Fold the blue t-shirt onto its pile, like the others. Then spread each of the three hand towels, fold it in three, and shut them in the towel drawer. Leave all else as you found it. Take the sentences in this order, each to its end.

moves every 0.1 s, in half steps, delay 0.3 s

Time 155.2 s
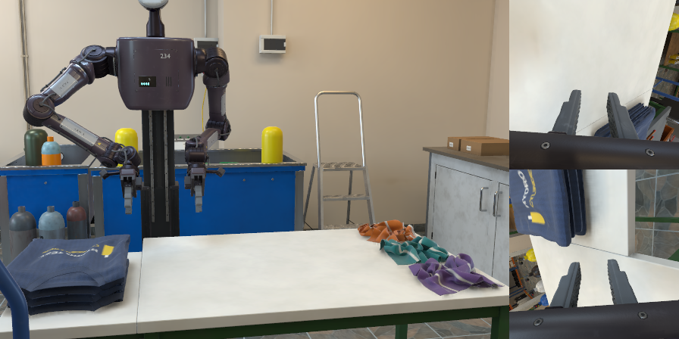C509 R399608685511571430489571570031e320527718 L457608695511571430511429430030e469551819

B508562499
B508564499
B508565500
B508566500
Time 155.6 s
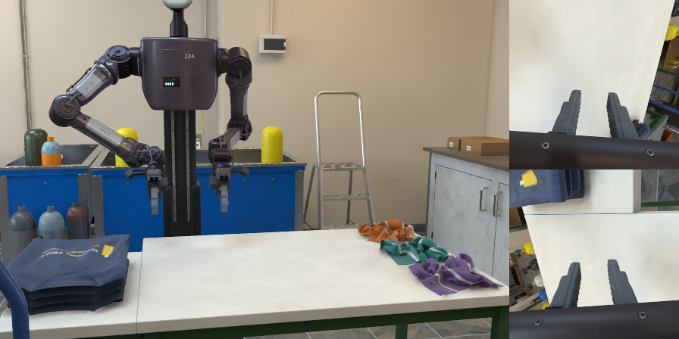C509 R423608686511571430490571570031e346527719 L481608695510571430511429430030e495551820

B508566499
B509565499
B509563499
B508561499
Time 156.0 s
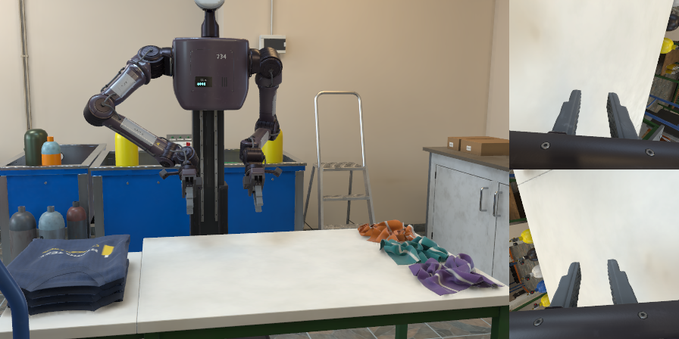C509 R452608687511571430490571570031e375527721 L510608696510571430510429430030e524551821

B507558499
B507555500
B506550500
B505545500
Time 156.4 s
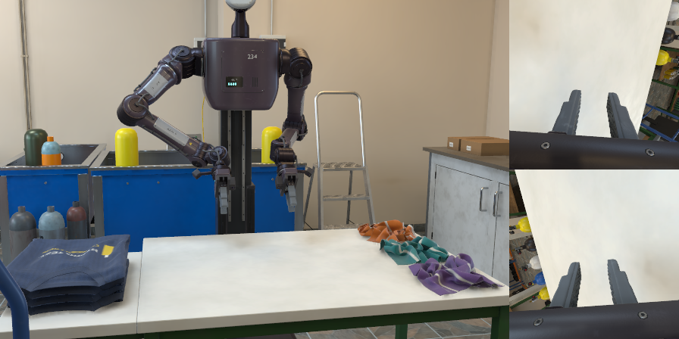C509 R480608688510571430490571570031e402527722 L538608697510571430510429430030e551551821

B505539499
B504533499
B503527500
B503521500
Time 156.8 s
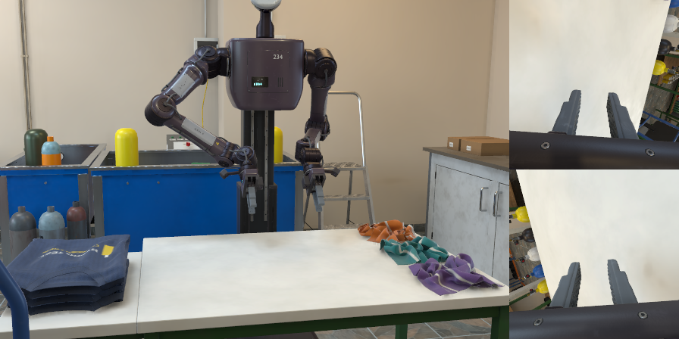C509 R502608689510571430490571570031e423527722 L560608698510571430510429430030e572551822

B502514500
hold
hold
hold
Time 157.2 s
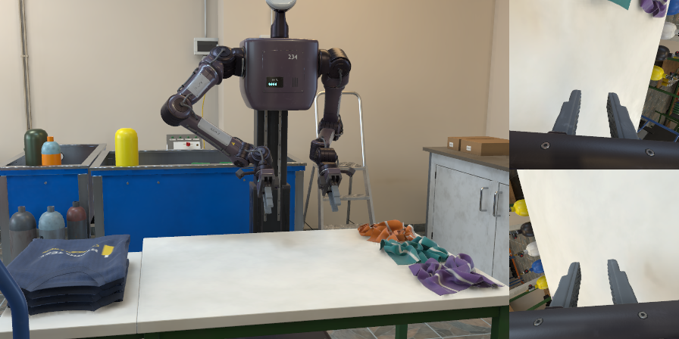C509 R513608689510571430490571570031e432527723 L571608698510571430510429430030e582551822

hold
hold
hold
hold
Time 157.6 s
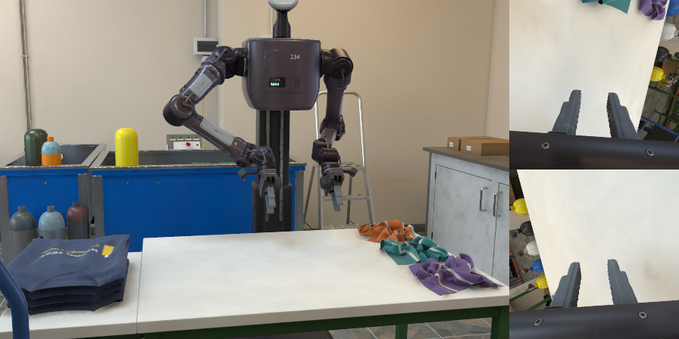C509 R513608689510571430490571570031e432527723 L571608698510571430510429430030e582551822

hold
hold
hold
Le530504491
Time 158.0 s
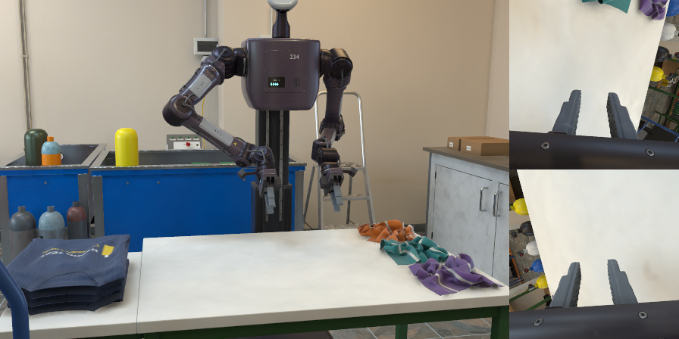C509 R513608689510571430490571570031e432527723 L571608698510571430510429430030e582551822

Le571506477
Le591504466
Le594498460
Le588494454
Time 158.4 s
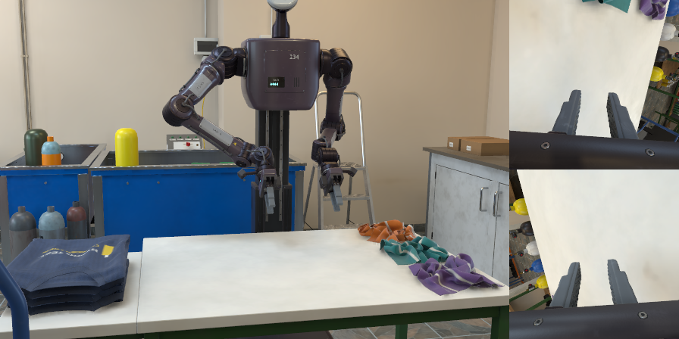C509 R513608689510571430490571570031e432527723 L571608698510570430510429430030e589551820

Le582490447
L498498502e576486445
Le568482443
Le562480441
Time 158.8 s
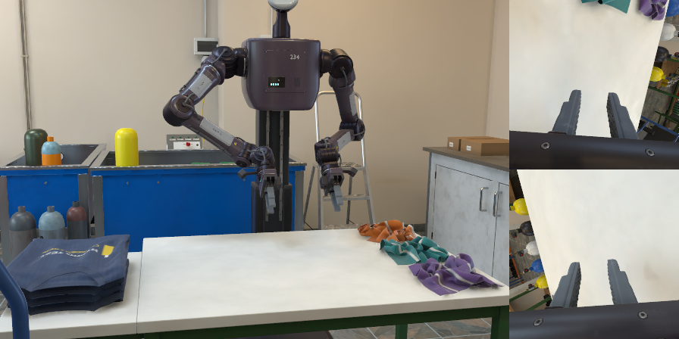C509 R513608689510571430490571570031e432527723 L571608698510570430510429430030e608550811

Le557478438
Le548476440
Le542474440
Le539472440
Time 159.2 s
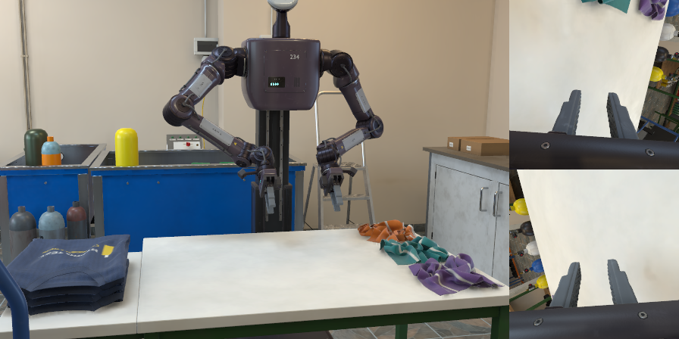C509 R513608689510571430490571570031e432527723 L571608698510570430510429430030e622546798

Le532472441
Le528470443
Le524470443
Le520468445
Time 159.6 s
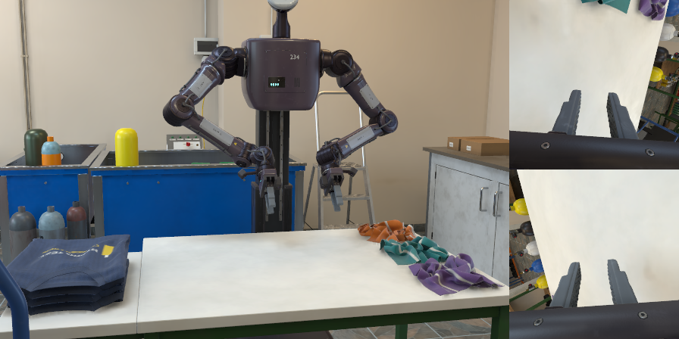C509 R513608689510571430490571570031e432527723 L571608698510570430510429430030e631540785

Le516468445
Le512468444
Le510466446
Le506466448
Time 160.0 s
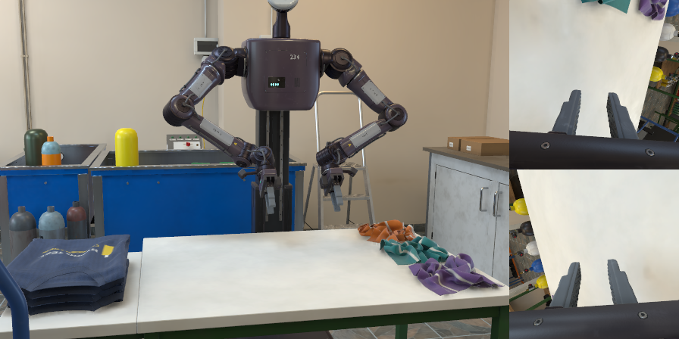C509 R513608689510571430490571570031e432527723 L571608698510570430510429430030e635533772

Le504464448
Le500464448
Le498464450
Le496466454
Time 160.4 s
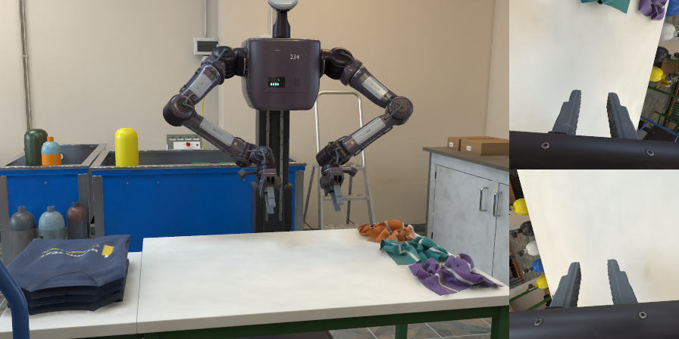C509 R513608689510571430490571570031e432527723 L571608698510570430510429430030e636525760

L500500502
hold
hold
L500498504
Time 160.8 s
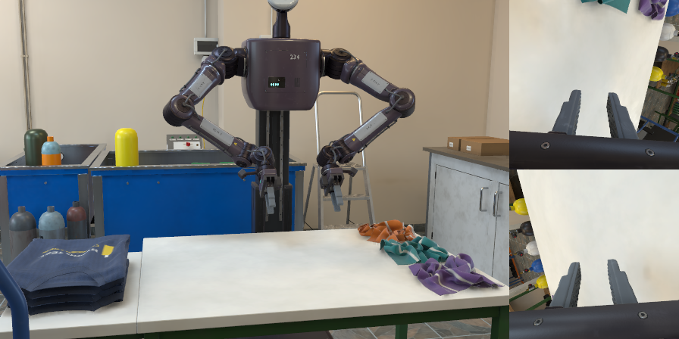C509 R513608689510571430490571570031e432527723 L571608698510570430510429430030e635519751

hold
R500500500502498500500 L498500500502498500500
R500502492510496502500 L498500494510496502500
R501500486518494505503 L496500490516494507503
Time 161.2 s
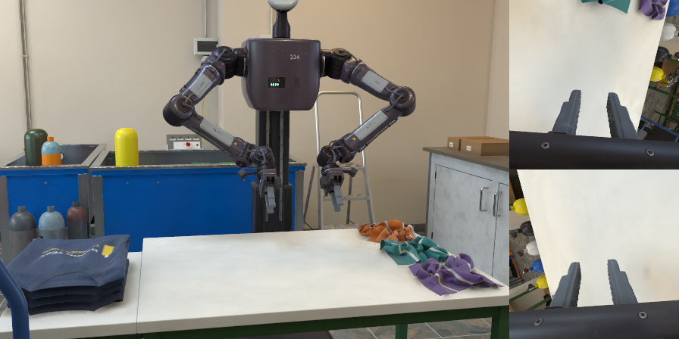C509 R513608689510571430490571570031e432527723 L571608698510571430510429430030e636519751

R501498482522492507500 L496498488520492509500
R501498480526490509504 L497498486522492507505e500530542
R499498478528490509500 L497498484522492507500
R499496476528490509500 L497496482524492509500
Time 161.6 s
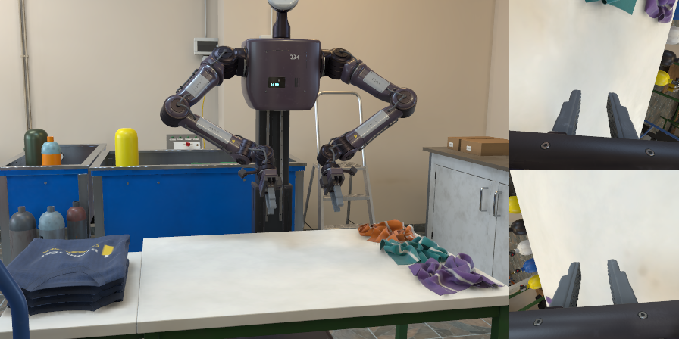C509 R514608687510577437486564576031e426529731 L570609696510577436515436425030e638523759

R499494474528490509500 L495494484526490509507
R501490472530488509500e583564519 L495490484528488507500
R501488472532488511504e604558504 L491488486528488509509
R501490480528490509500e597536486 L490488492524492507500
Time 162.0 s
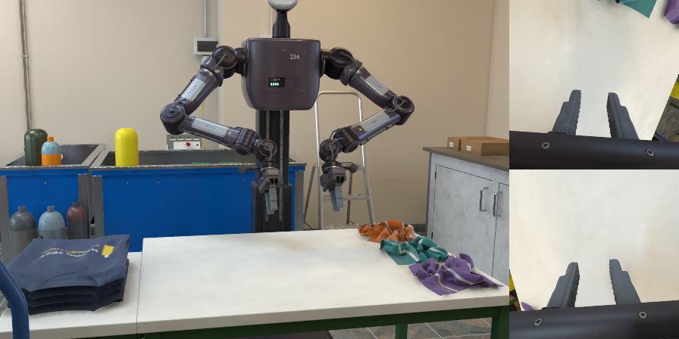C509 R514608681509589455476546585035e431540739 L570608692509587451524451416030e633532765

R503490484522492507500 L492490496520494505500
R511488486516492505500e546484442 L492490498516494505500
R511486486516492505500e506436400 L486488497514494507500e465504465
R503488484518490507500e491402380 L480486495514494507500e503458428
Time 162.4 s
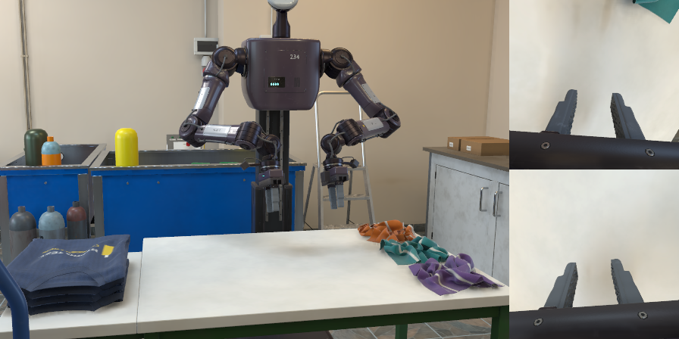C509 R514606676506597475467525591039e450548738 L568606689506595469533469411039e620542762

R493488482518490509500e502400396 L488486498514492507500e528424411
R493486478518490509500e519418423 L498486502516486505500e519434431
R503474472512480506500e528436445 L490478502510478508500e508458458
R511462468504470504500e528446457 L480466499499470514500e511466472
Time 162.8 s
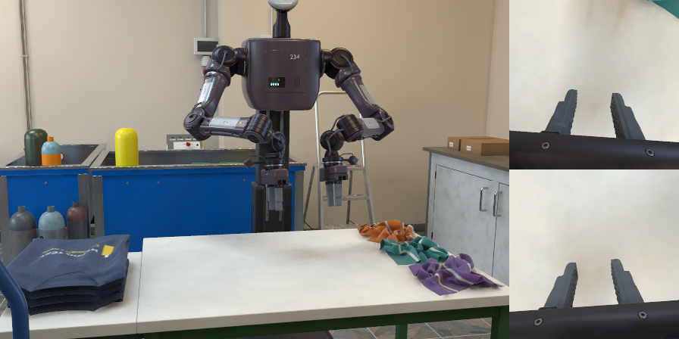C509 R516604673503599488460512591039e450531717 L565604688503598479539480410039e619535750

R515452469500464502500e528442459 L476454499495466514500e515464477
R519444467500462502500e532434459 L472444497495466514500e511462474
R523436465500464502500e540426462 L470436495495466516500e509458472
R527430465500464504500e544422464 L468430493495466516500e507452468
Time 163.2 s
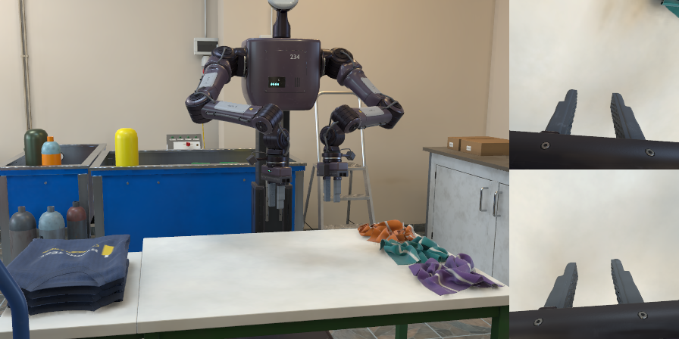C509 R516598665500600495445504583039e455518706 L562598687498599484556488418039e622527743

R531422465500464504500e549416470 L466424493495466514500e503444464
R531418467502466502500e553416476 L464420495495466514500e500434460
R531416469500466502500e555416484 L464416495495466514500e498426460
R529418473500468504500e556422492 L466418497496468512500e495422464
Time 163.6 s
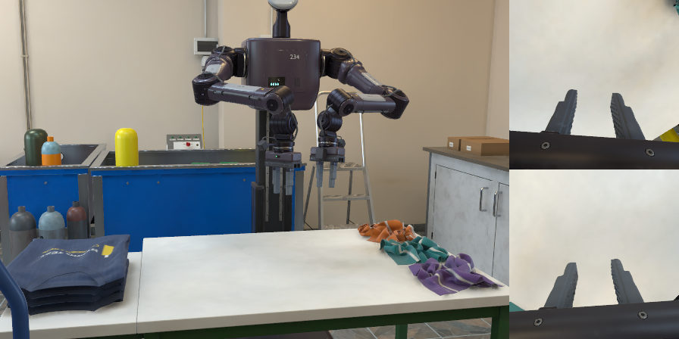C509 R522584657499600495423502564039e463501699 L555584686492597479576492436039e624516736

R523434479500476502500e550438498 L474436499496476510500e493434474
R514460489500486500500e536458501 L484462499498486506500e495454484
R506482496500494500500 L490482500500494504500e496476492
L496492500
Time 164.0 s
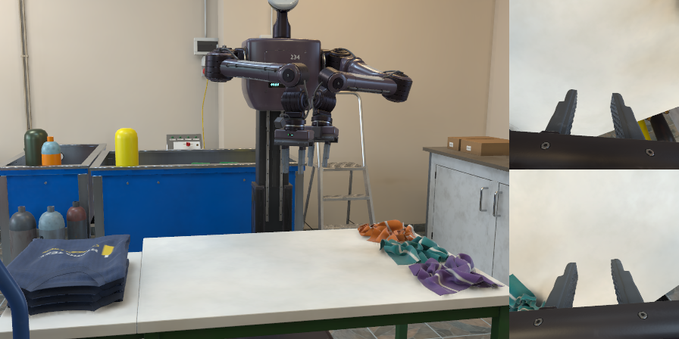C509 R529567650498600495410500543039e473484696 L548566684489595472590498457039e623500729

hold
R498498504
hold
hold
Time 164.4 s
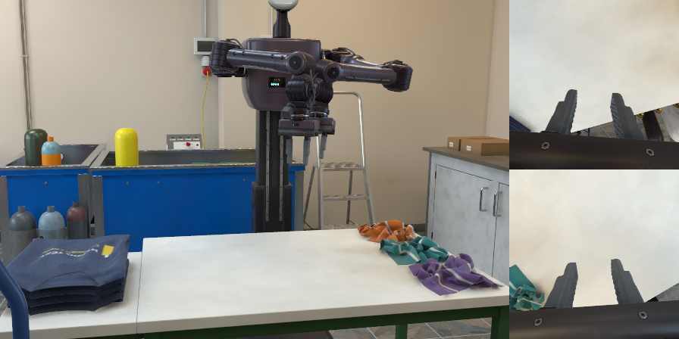C509 R530563649498600496408500539039e475481696 L547563684488595472592500461039e623497728

L498498504
hold
L498498504
hold
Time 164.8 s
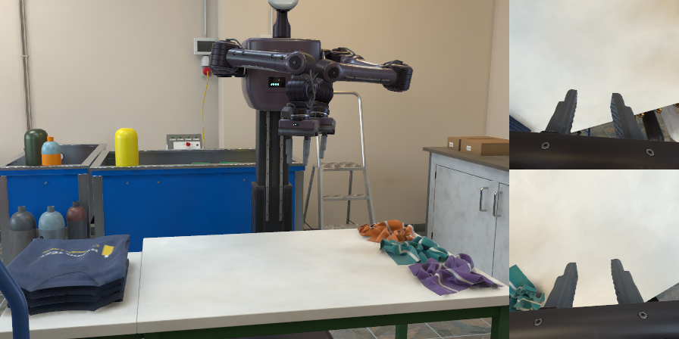C509 R530563649498600495408500540039e474481696 L547563684488595472592500461039e623497728

R498498506
hold
R498500504 L500502502
R498508502e510512500 L500510502e498510498
R498522502e510524500 L500520502e498522498
R498532504e510536500 L498530502e496536498
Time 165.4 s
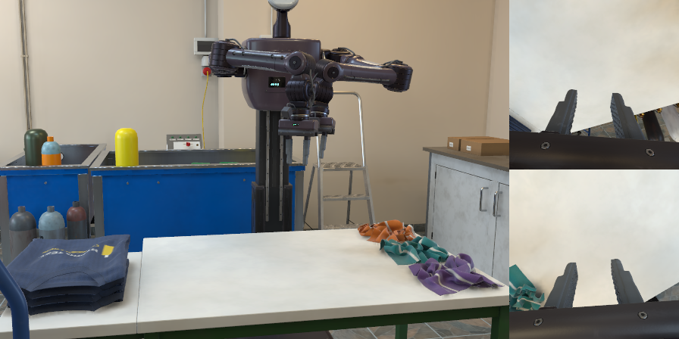C509 R530563649498600495408500540039e474481696 L547563684488595472592500461039e623497728

R500540502e508544500 L498540502e496544500
R498550504e510550500 L500552504e498548500
R498552504e510550500 L500552502e498548500
R498546504e508548500 L498546502e498546500
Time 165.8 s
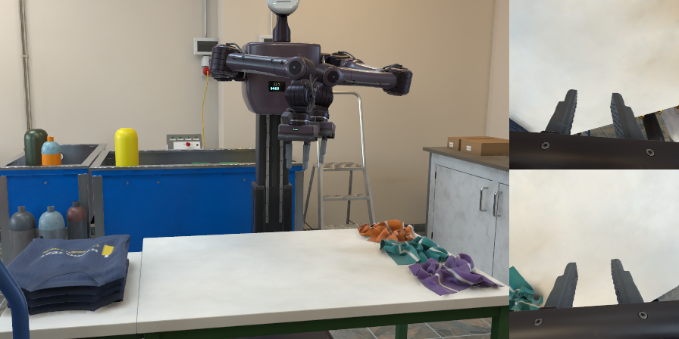C509 R530569649498600496408500540039e474489696 L547569684488595472592500461039e623504728

R500536504e508540500 L498536504e498540498
R498538504e508542500 L498538504e498540498
R498542504e510546500 L500542502e498544498
R498544504e510548500 L500544502e498548500
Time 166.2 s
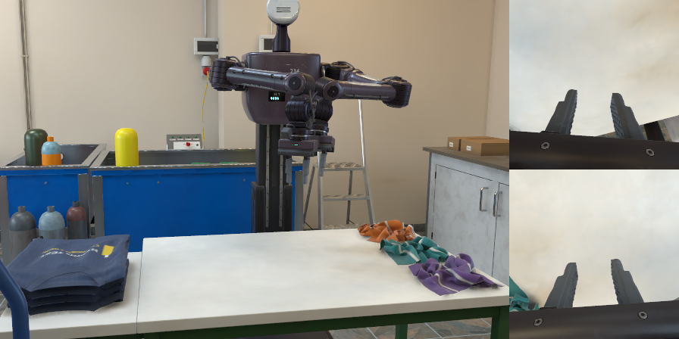C509 R530580649498600496408500540039e474498696 L547580684488595472592500461039e623514728

R500542502e510544500 L500540502e498544500
R498540502e508542500 L500538502e498542498
R498538504e508544500 L498538502e498542498
R498540504e508546500 L498542504e498544498
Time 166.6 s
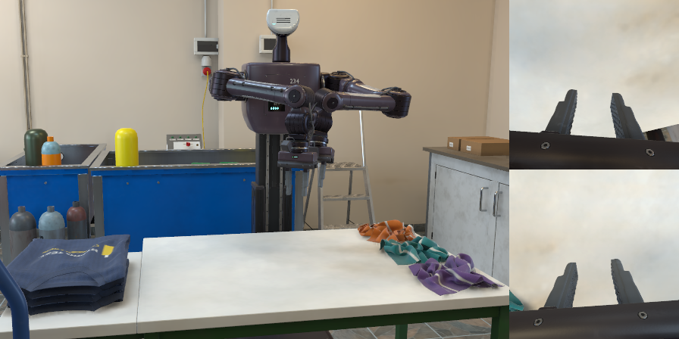C509 R530589649498600496408500540039e475508696 L547590684488595472592500461039e623524728

R498542504e508546500 L498542502e498544498
R498540502e508546500 L500540502e498544498
R500534502e508544500 L500534502e498542498
R500522504e508532500 L500522502e498532498
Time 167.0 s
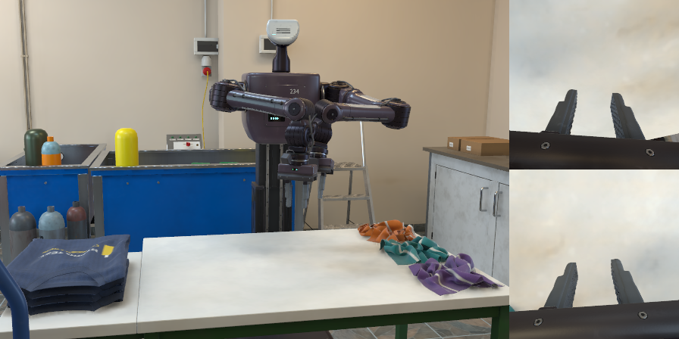C509 R530599649498600496408500540039e474517696 L546599684488595472592500461039e623533728

R500510504 L500510502
hold
hold
R498500504
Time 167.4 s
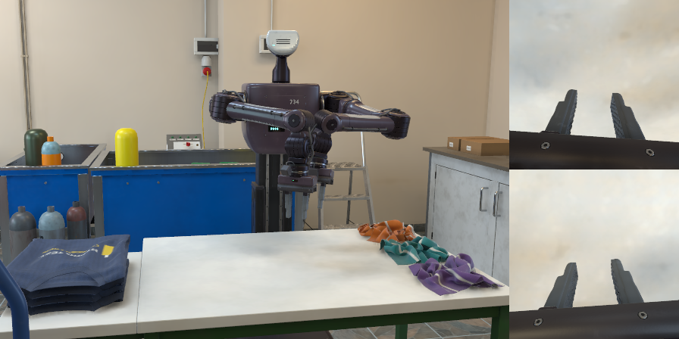C509 R530605649498600496408500540039e474524696 L547605684488595472592500461039e623539728

L498500502
hold
B501499505
B505498516
B510495529
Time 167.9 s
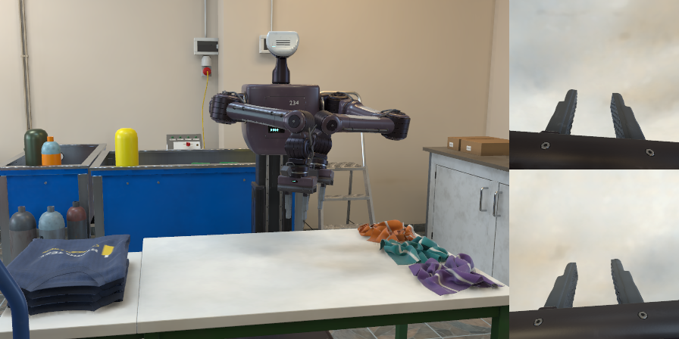C509 R530605649498600496408500540039e474524696 L546606684488595472592500461039e623539728

B514493542
B517492554
B521491562
B523490569
